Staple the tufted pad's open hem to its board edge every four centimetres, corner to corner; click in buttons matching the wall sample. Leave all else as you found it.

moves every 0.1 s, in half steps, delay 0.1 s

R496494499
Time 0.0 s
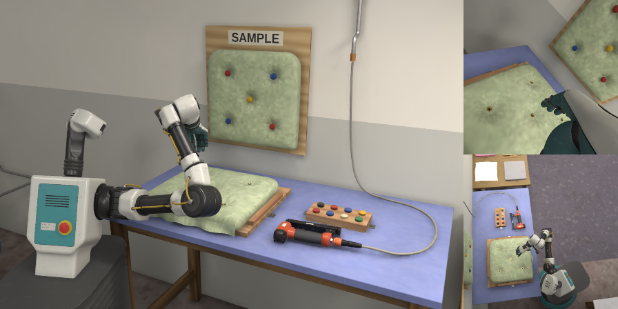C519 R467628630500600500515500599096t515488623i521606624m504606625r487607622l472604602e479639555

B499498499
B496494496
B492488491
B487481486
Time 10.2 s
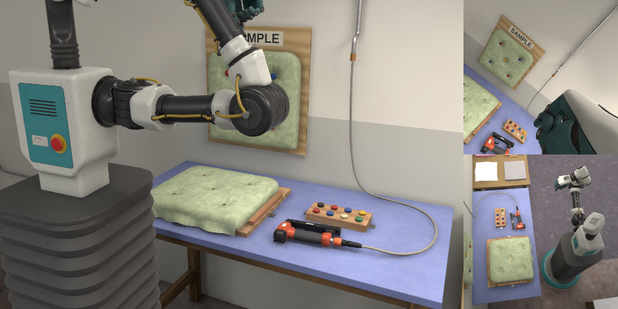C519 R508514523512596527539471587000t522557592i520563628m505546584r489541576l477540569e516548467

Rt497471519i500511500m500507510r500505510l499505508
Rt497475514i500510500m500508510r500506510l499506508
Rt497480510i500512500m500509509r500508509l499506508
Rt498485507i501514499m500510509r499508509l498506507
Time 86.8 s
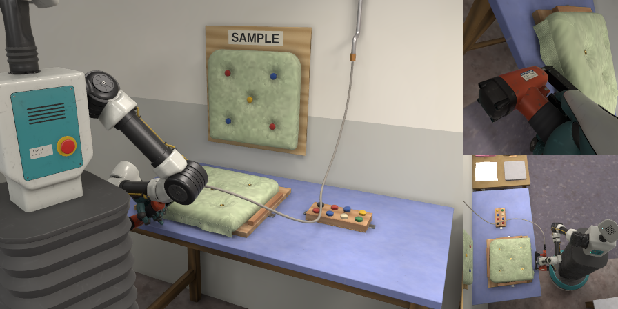C519 R436681595532588466526526593026t524541589i517615620m506548582r489544577l474543559e471615534

R512490531i497512492
R520486537504502501500i497511492
R519484534503502502500i498501500
R519484532504506501500i497494503
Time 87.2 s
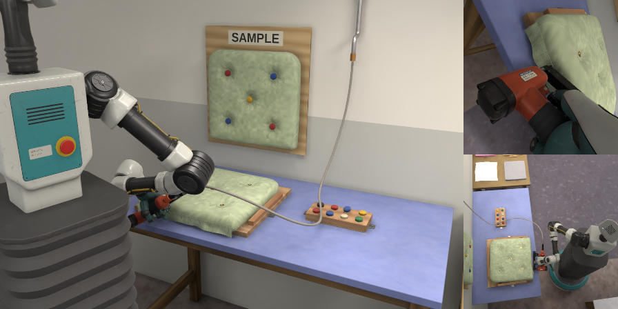C519 R439680599531590469524524594028t524541589i517620616m506547582r489544577l474544559e478607542

Ri495493504
R506492525
R503494522i502503499
Ri506507497
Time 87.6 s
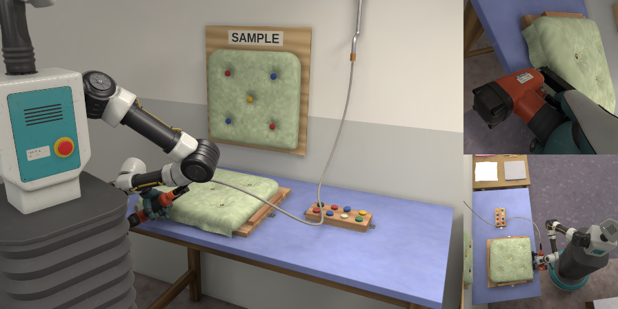C519 R440679600531590471521523595026t523540590i513615619m506547583r489544577l475544559e481603546

Ri508511494
Ri507509494
Ri503507495
R503494522t498504491i495467512m501497491r501497492l503495500
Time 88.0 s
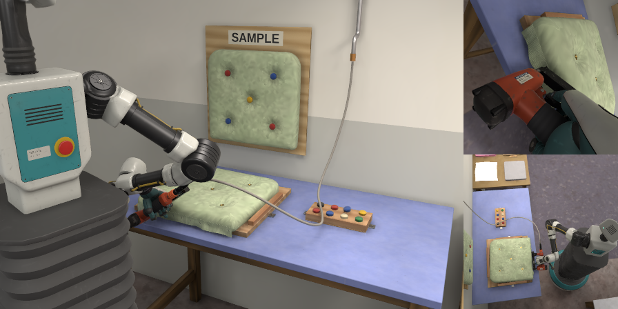C519 R440679600531590471521523595030t523540590i522623615m506547583r489544577l475545559e481603546

R508488526t498504490i497417506m501496490r501497491
R512486527t498505488i501411498m501496489r501496489l503494501
Rt498505487i506437487m501496487r502496488
Rt498505485i507464487r502496487l504491501
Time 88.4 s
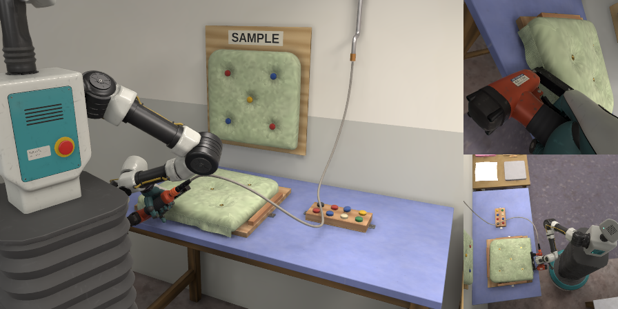C519 R441678602531591471521523595000t523539591i515559627m506546583r489544577l475547559e483598551

Rt497506484m500497485r501496485l503489501
Rt497506483i506472488r501496484l504489501
Rt497506482m500497484r501496483l504488501
Rt497506481m500497483r501496482l504487501
Rt496507484i504476491m500497485r501496479l504485501
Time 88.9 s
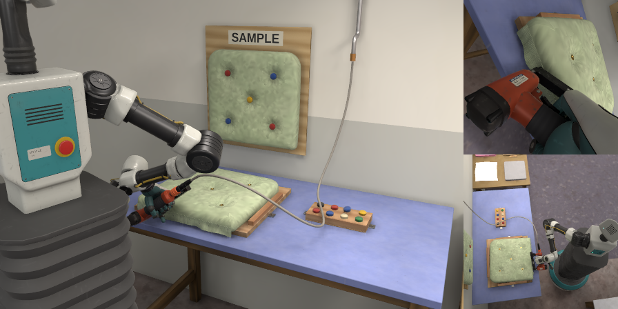C519 R441678602531591471521523595000t524539590i516556627m506546583r490544577l475547559e483598551

Rt495508488i499507501
Ri497519502
Ri497519501
Ri498519500
Ri504516499
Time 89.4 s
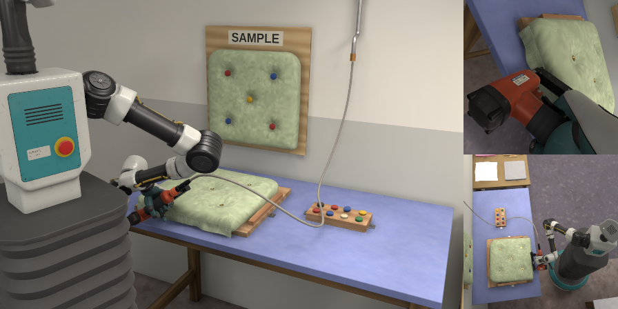C519 R441678602531590471520524595007t523539591i513577629m505546583r489544577l475546559e483598551

Ri507515499
Ri508516498
Ri508515497
Ri504515496
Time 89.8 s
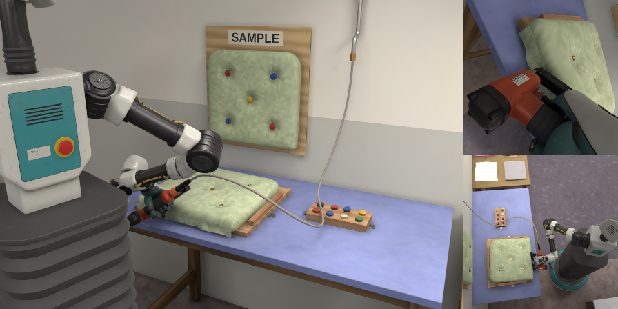C519 R441678602531590471520524595017t523539591i519597627m505546583r489544577l475546559e483598551

Ri497515494
hold
Ri490515491
Ri491514490
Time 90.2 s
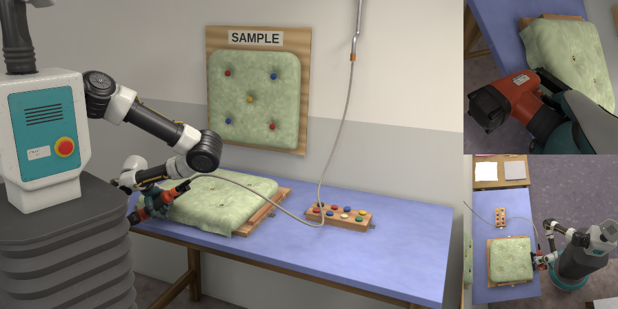C519 R441678602531590471520524595025t523540591i518614621m505546583r489544577l475546559e483598551

R504496515i494511492
R497498508i496513491
R486502495
R470508473i501513491
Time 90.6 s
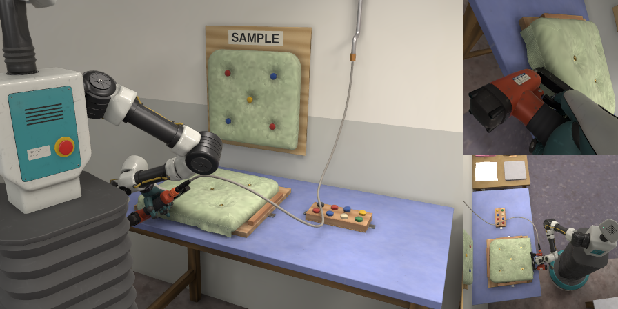C519 R440679601532590470520524595028t523540590i512619617m505547583r489544577l475545559e481603546

R459510454
R459506452
R466502462i505492506
R480498480t494506490i507490507
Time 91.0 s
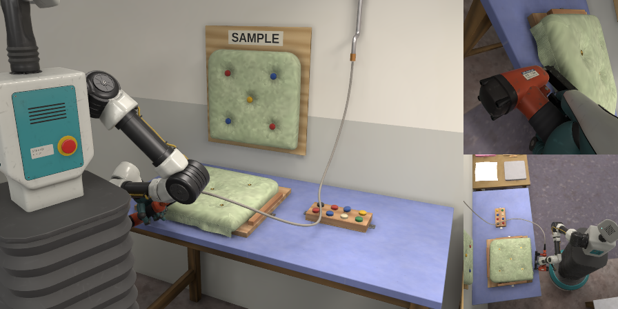C519 R434682593531590469527523594031t524541589i513627612m505547582r489543577l474542560e467617528

R492496494500504500500i508490507
Ri505491505
Ri500493504
Ri495492503
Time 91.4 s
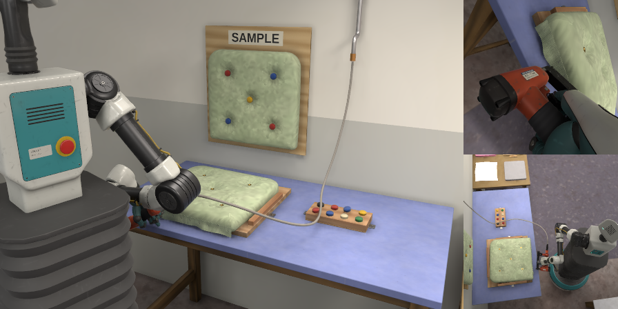C519 R433682592530590468529524593026t524541589i520617619m505547582r489543577l474542560e466618527

hold
hold
hold
hold
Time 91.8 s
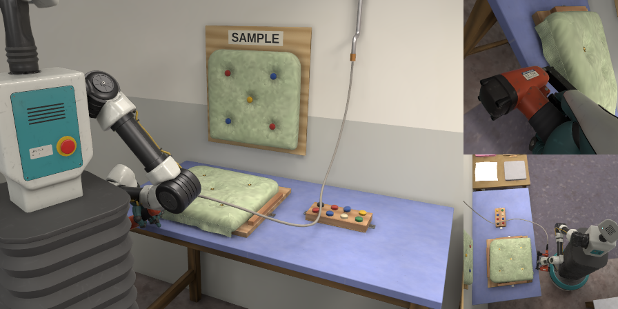C519 R433682592530590468529524593023t524541589i514612621m505547582r489543578l473542560e466618527

R496492502
hold
hold
R487490510503498500500
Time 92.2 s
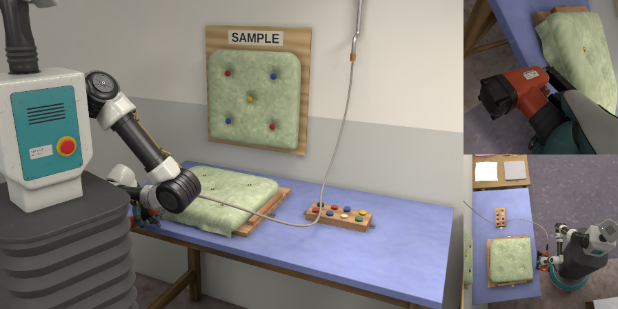C519 R433682592530590468529524593023t525541589i514612620m505547582r489543578l473542560e466618527

R476490525
R464488545501496498500
R461488558501496498500
R481484558
